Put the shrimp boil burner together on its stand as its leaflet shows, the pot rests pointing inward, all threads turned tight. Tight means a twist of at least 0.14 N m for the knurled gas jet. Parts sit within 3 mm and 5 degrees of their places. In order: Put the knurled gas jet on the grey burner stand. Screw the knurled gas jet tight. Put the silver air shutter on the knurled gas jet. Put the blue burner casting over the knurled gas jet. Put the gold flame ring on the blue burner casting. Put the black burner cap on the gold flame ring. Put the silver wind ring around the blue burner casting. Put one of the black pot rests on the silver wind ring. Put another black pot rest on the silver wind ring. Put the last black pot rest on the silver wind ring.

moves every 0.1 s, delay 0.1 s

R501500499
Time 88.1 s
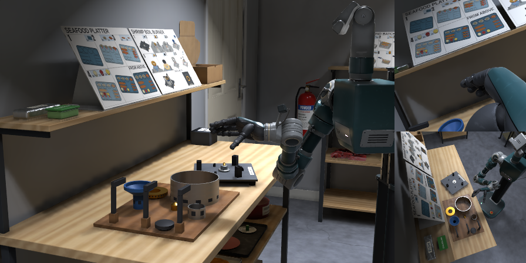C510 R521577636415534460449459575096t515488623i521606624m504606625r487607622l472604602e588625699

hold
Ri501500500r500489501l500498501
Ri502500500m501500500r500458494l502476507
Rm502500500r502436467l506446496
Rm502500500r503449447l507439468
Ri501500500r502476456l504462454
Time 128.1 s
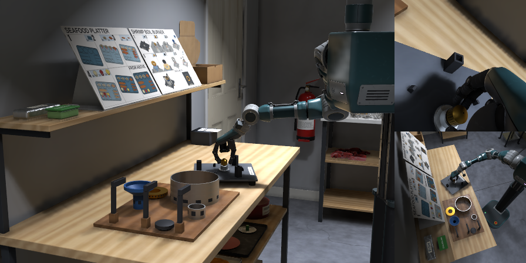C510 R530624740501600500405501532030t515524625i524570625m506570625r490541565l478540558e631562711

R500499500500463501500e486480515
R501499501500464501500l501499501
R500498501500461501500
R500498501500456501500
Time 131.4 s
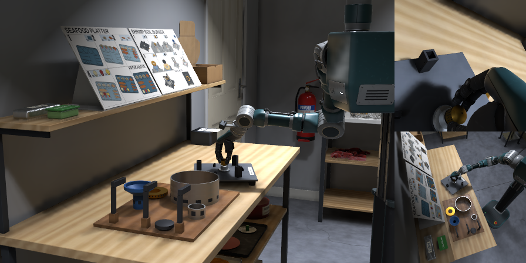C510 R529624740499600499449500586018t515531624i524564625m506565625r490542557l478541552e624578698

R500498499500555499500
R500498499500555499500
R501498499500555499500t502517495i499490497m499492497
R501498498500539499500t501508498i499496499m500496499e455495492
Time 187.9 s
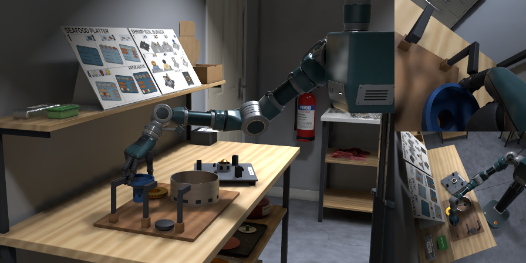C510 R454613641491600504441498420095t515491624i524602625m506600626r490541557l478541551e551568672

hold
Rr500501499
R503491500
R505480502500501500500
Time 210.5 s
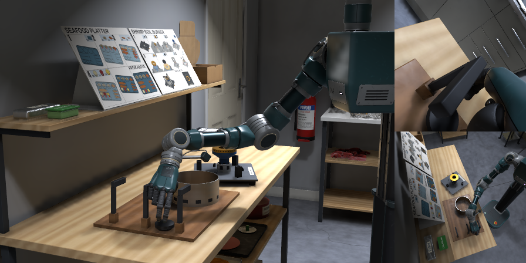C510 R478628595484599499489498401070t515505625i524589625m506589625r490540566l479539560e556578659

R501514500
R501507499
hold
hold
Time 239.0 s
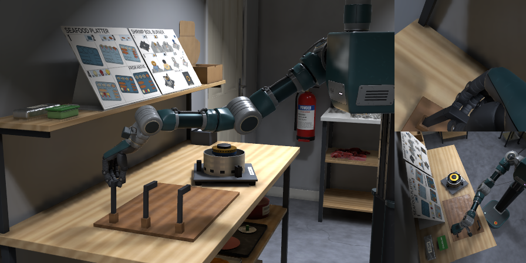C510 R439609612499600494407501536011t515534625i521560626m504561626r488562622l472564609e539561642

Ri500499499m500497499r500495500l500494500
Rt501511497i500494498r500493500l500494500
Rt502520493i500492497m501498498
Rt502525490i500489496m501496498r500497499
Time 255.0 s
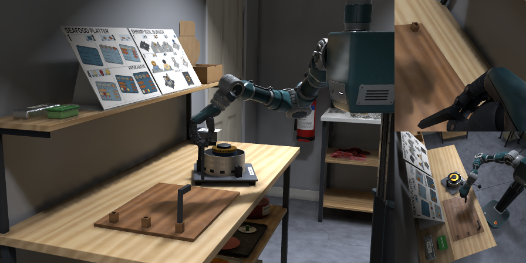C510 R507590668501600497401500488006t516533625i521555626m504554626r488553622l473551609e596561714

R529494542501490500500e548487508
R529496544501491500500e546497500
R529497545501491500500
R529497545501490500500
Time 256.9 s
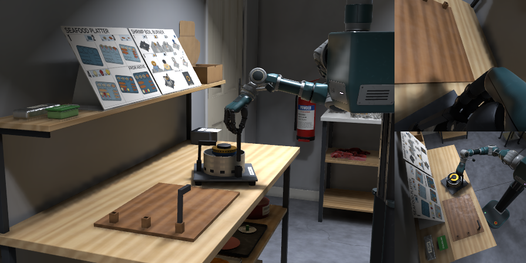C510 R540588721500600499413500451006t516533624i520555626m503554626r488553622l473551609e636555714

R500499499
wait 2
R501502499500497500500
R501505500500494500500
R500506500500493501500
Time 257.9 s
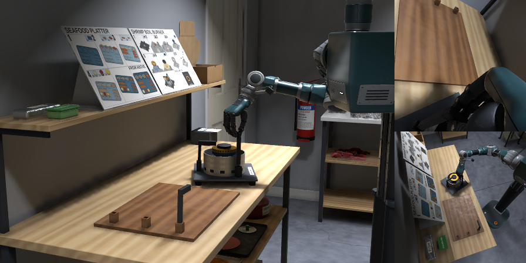C510 R540592721499600499419499442006t515533624i520555626m503554625r488553621l473551609e635555715

hold
R500500499
R500503499
R501505499
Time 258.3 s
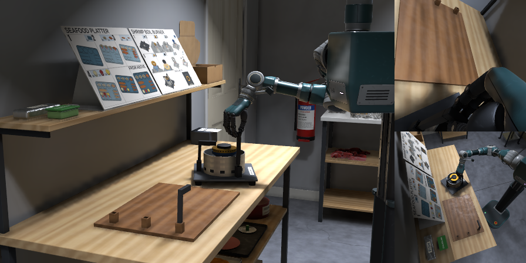C510 R540592721499600499419499442006t515533624i520555626m503554625r488553621l473551609e635555715

R501505499i500489496r499500500
R500505498
R500504498
R501502499
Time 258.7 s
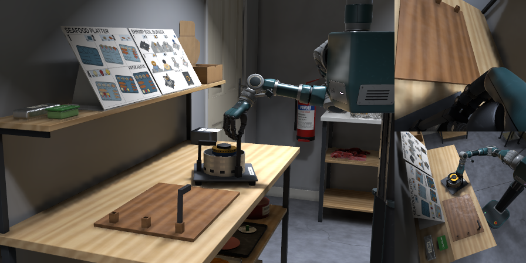C510 R540595721500600499419499442007t515533624i521555626m503554625r487554622l473551609e635555714

R501500499
hold
hold
R500505499
R500511499e500500500
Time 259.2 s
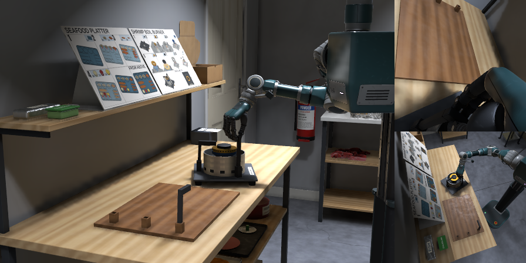C510 R540596721499600499419499442007t515533624i521555626m503554625r487554622l473551609e635556714

R500514499
R501513499
R501513499
R501511499
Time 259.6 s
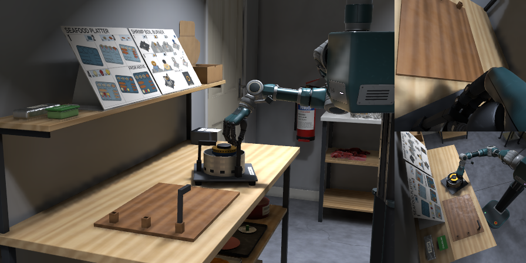C510 R540602721500600499419499442007t515533624i521555626m503554625r487554622l473551609e635557714

R501507499
hold
hold
R501501499500503500500
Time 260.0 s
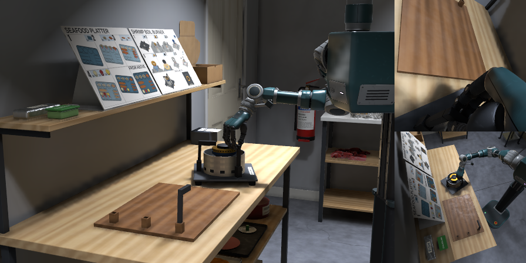C510 R540605721499600499419499442006t515533624i521555626m503554625r487554622l473551609e635558713

R501501499500504500500t499515495i499492497m501493497
R501501499t500505499i500497499m501498499
Rt500499500i500501500m500501500r500501500l500501500
Rt500499500m500501500r500502500l500502500
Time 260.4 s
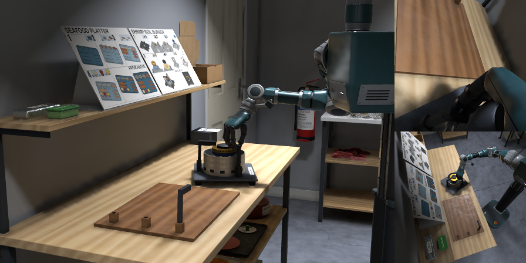C510 R540605721499600499417499445007t515532624i521555626m503554626r487554622l473551609e636558712

Rt500499500i500502500m499502500r500503500l500503500
Rt500498500i500503500m500502500r500503500l500503500
R500499499500499500500t500495500i500508500m500507500r500507500l500506500
Rt500491500i500512500m500513500r500512500l499515500
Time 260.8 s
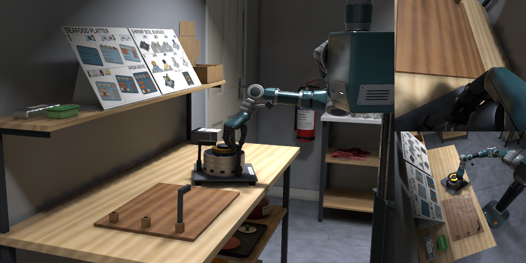C510 R540605721499600499417499445012t515530625i521557626m503556626r487556622l473554609e636558712

Rt500491500i500512500m500513500r501510500l499514501
Rt500496500m501509500r501510500l499513500
Rl500508500
hold
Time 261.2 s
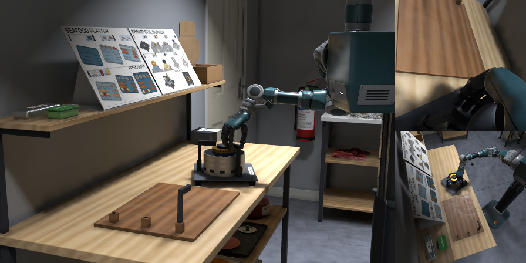C510 R540605721499600499417499444034t515521625i521570626m503570626r487568622l472569610e635558713

R501497498
R501487498
R500476496501499500500
R494473482501492500500
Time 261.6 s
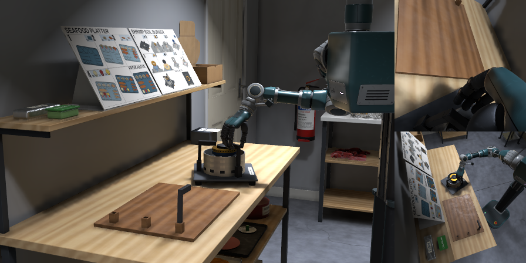C510 R540603721499600499417499444034t515522625i521571626m504571626r488572622l472574609e636557713

R488478466500484500500
R484486456501479500500
R482493451501477500500e473487514
R482496450500476500500e468485515
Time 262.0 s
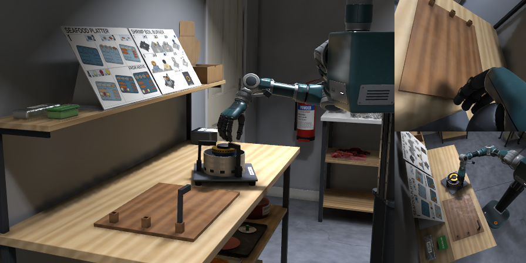C510 R535593709499600500430500428034t515522625i521571626m504571626r488572622l472574609e630554717

R482498450500476501500e464484514
R482499450500476501500e460484512
R483500450500477501500e456486508
R484500454499479501500e457496501
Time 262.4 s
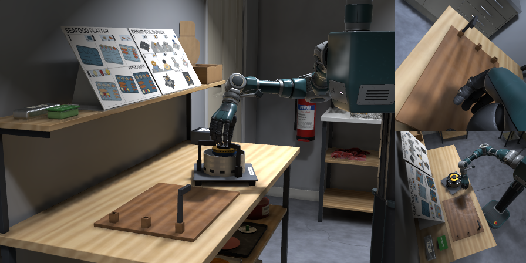C510 R527592688499600501460500408034t515522625i521571626m504571626r488572622l472574609e614546723

R485500458499480501500e459511492
R484501457499479501500e457525483
R483501453500478501500e454532475
R482501450500477501500
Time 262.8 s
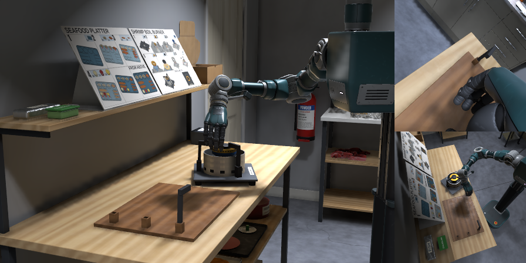C510 R520593669498600500492500400034t515522625i521571626m504571626r488572622l472574609e595550720

R481501450500476501500
R482502451500476501500
R483502451500477501500
R483503451499477501500
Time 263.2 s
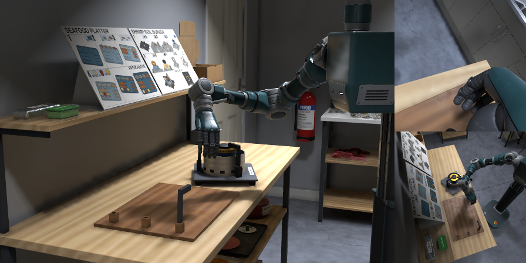C510 R511594647497600499527500404034t515522625i521571626m504571626r488572622l472574609e573561705

R482503451499477501500
R482503451500477501500
R483502450500476501500e459489456
R483503450500476501500e461483455
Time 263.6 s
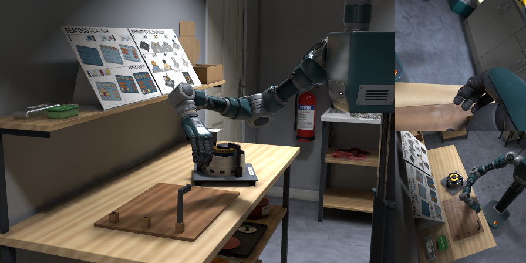C510 R503596626497600498559500419034t515522625i521571626m504571626r488572622l472574609e554563685

R482503451499477501500e463478453
R483503452499478501500e467476450
R484503455499479501500e472476446
R488503463500482501500e479477452
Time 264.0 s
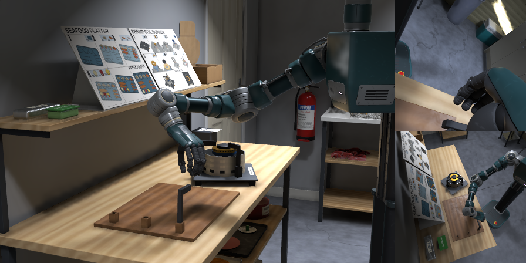C510 R495597605498600496584499445034t515522625i521571626m504571626r488572622l472574609e538554665

R492502473500487501500e485478464
R495500485500493501500e492485478
Re497493491
hold
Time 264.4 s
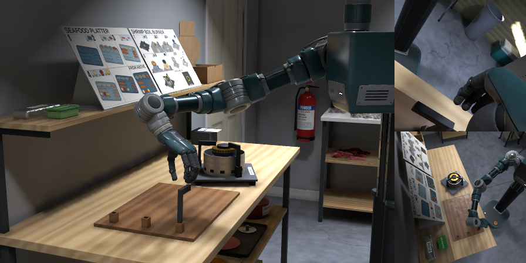C510 R491598592498600495593500463034t515522625i521571626m504571626r488572622l472574609e531546649

hold
R502501499
R502509499
R502516501499500501500
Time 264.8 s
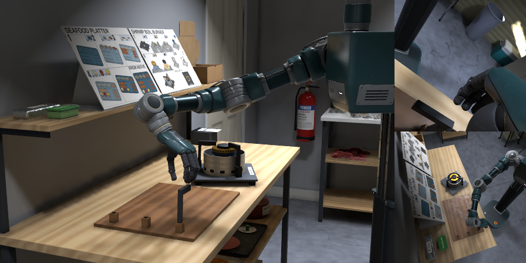C510 R491598593498600495593500463034t515522625i521571626m504571626r488572622l472574609e531546649

R502518501
R501516501
R501513499
R501511499
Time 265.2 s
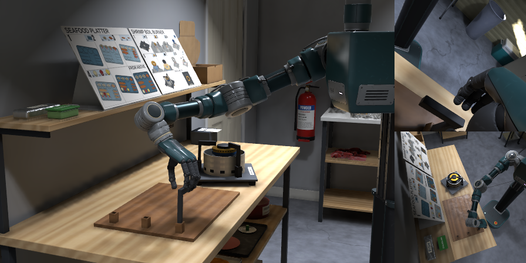C510 R491606593497600494593500463034t515522625i521571626m504571626r488572622l472574609e532548648

hold
hold
hold
R502500499t500508500i500493500m500494500r500495500l500495500
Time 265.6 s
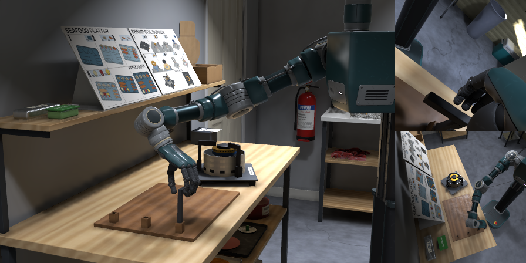C510 R491608593497600494593501463034t515522625i521571626m504571626r488572622l472574609e533549647

hold
Rt500507500i500493500m500494500r500495500l500495500
Rt500506500i500493500m500494500r500495500l500495500
Rt500505500i500493500m500494500r500495500l500494500
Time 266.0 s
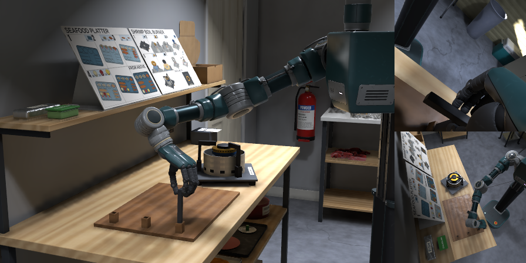C510 R491609593497600494593501463020t515530625i521564626m504565626r488567622l472568609e533549647

Rt500505500i500493500m500494500r500495500l500494500
Rt500506499i500493499m500494499r500495500l500494500
Rt500501499i500498499m500494499r500495500l500494500
Rt500503499i500497499m500499499r500494500l500493500
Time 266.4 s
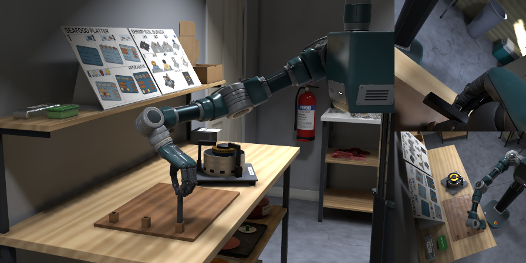C510 R491609593497600494593501463009t515533625i521557626m504558626r488560622l472561609e533549647

Rt501511497i500494498m500499499r500491500l500493500
Rt502519494i499490497m500498498
Rt502523492i499488496m500495498
Rt502521492i499487495
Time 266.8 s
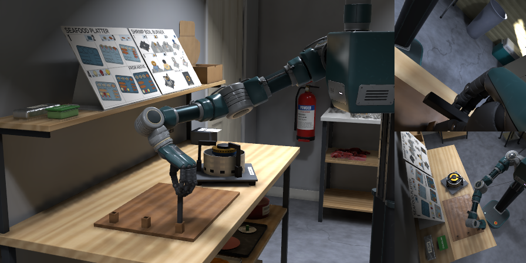C510 R491609593497600494593501463007t515535624i521557626m504558625r488551622l472553609e533549647

Rm500493498
R502494500t502519493i499486495m501493497
R502484500
R502476501
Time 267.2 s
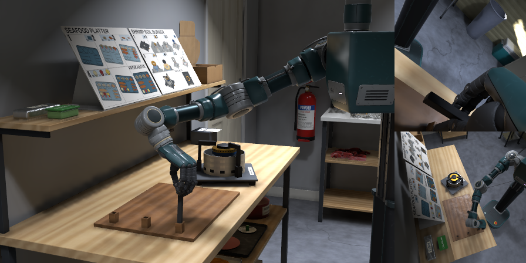C510 R491607593497600494593500463007t515536624i522557626m504558626r488551622l472553609e533549647

R502474501e495489507
R502481500e495489504
R501490499e498493501
hold
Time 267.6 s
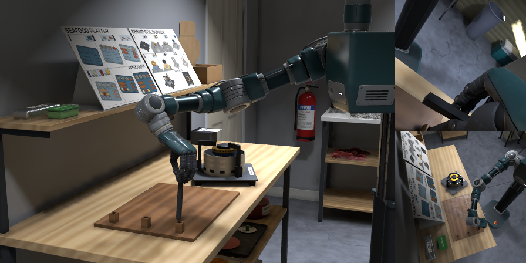C510 R491599594497600494593501463007t515536624i522557626m505558626r488551622l472553609e531546651

hold
R502499499
R502493501500502500500
R503481503500504500500e497490511
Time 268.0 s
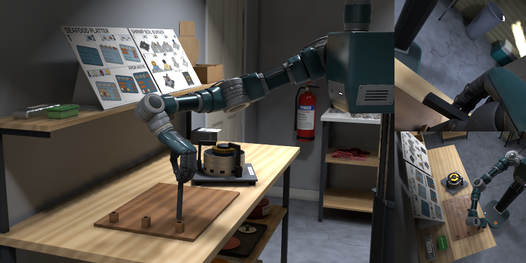C510 R491598594497600494593500463007t515536624i522557626m505558626r488551622l472553609e531546651

R506472512500508500500e498487527
R510470526501513500500e505492543
R514472538500518499500e513498553
R515475544500521499500e519499557
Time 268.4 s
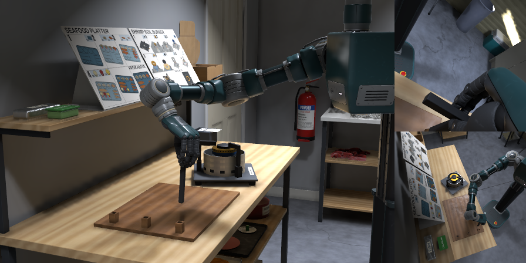C510 R493587602496600495586501449007t515536624i522557626m505558626r488551622l472553609e532542663

R516479545500522499500e524499556
R516481545500524499500e529498554
R516483545500525499500e534495553
R516485546500526499500e538496550
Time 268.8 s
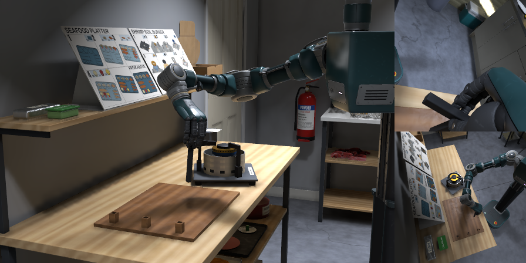C510 R499579622495600497563500423007t515536624i522557626m505558626r488551622l472553609e543542689

R515486545500526499500e540496545
R514488542500525499500
R512490534500521499500t503519493
R509493524500515499500
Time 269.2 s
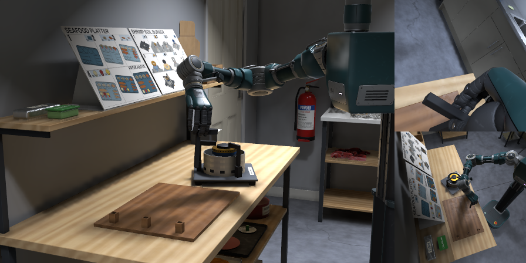C510 R505573642495600498530500405007t515536624i522557626m505558626r488551622l472553609e560539709

R505496513500509500500
R503498504
hold
hold
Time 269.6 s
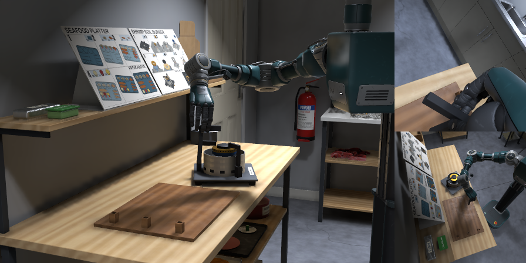C510 R507572647495600498519499402007t515536624i522557626m505558626r488551622l472553609e568536715

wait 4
R502499499
hold
hold
hold
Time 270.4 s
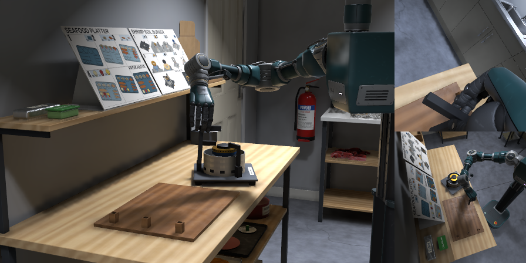C510 R507572647495600498519499402007t515536624i522557626m505558626r488551622l472553609e568536715

Re500504498
R501498499e500513495
Re499521491
Re499525489
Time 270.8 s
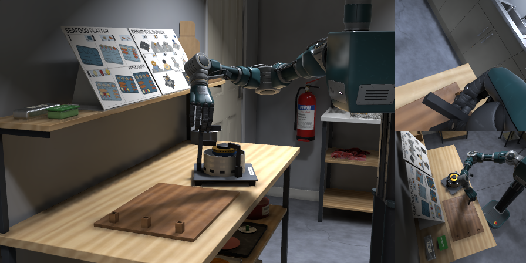C510 R507572647495600498519499402007t515536624i522557626m505558626r488551622l472553609e568538714

Re499526487
R501499499501500500500e498527485
Re497527482
Re497527480
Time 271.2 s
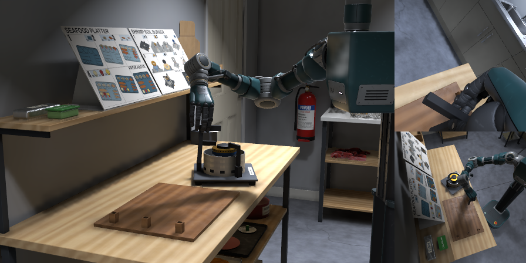C510 R507572647496600498519499402007t515536624i522557626m505558626r488551622l472553609e567550709

Re496526478
Re497519484
hold
hold
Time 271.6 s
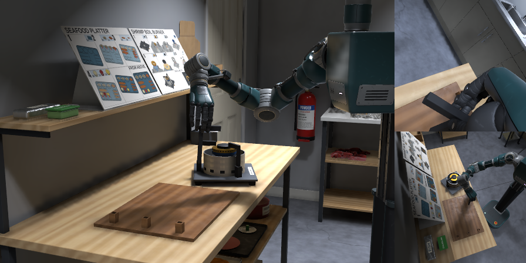C510 R507572647496600498519499402007t515536624i522557626m505558626r488551622l472553609e566560701

R501498500
hold
hold
R504496506500505500500e508494510
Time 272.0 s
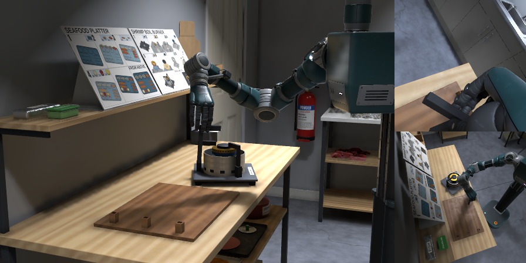C510 R507572647496600499519500402007t515536624i522557626m505558626r488551622l472553609e566560701

R507492516500511500500e518486523
R512490530500518500500e531483531
R515491541500524500500
R516493548499528500500
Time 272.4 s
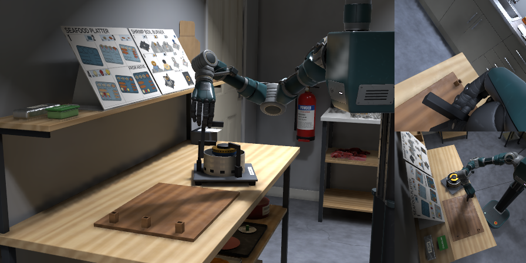C510 R510569657496600500498500400007t515536624i522557626m505558626r488551622l472553609e574556709

R516494549499530499500e553488525
R516494550499531499500e550497514
R516496549500531500500e546506505
R516497550500530500500
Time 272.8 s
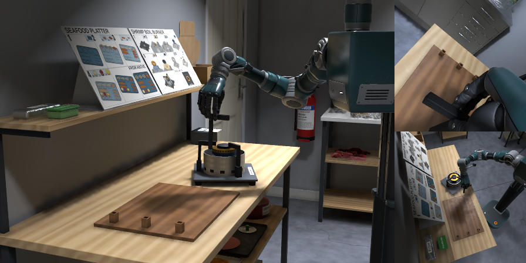C510 R517567680496600500454498411007t515536624i522557626m505558626r488551622l472553609e596551720

R516497551500530500500t504519493i498486494
R517498553500531499500
R517500553500531499500
R517501552500531500500
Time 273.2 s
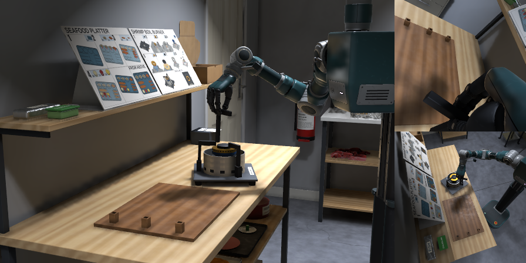C510 R524567703497600500420497441007t516536624i520557626m505557625r488551622l472553609e612558717

R517502551499531500500
R517503552499531500500
R516504552500531500500
R516506551500531500500
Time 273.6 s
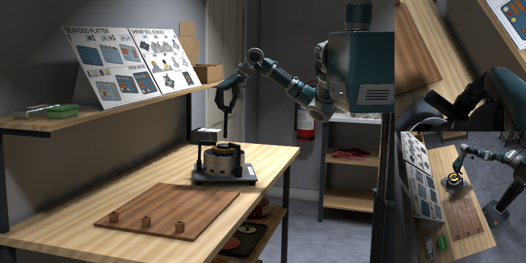C510 R531568726496600500402496483007t516535625i520557626m505557625r488551622l472553609e620563713

R516508551499531500500t502519493
R516512551499531500500
R516516549499530500500
R513524542500526500500
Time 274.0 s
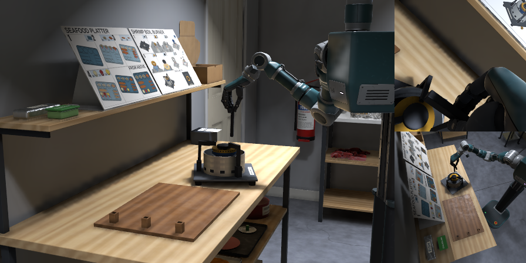C510 R537572748496600500404496529007t516535624i520557626m505557625r488551622l472553609e624566710

R510533533500520500500
R506536519500512500500
R503531506
R500519498
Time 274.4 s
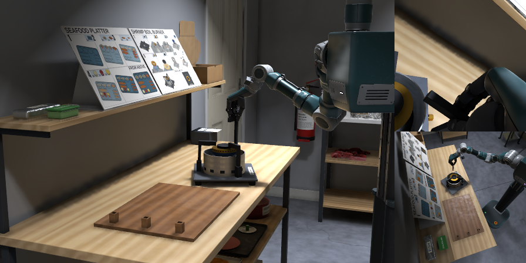C510 R541585761496600501414496551007t516535624i520557626m505557625r488551622l472553609e625570706

R500507497
hold
hold
Rt501519493
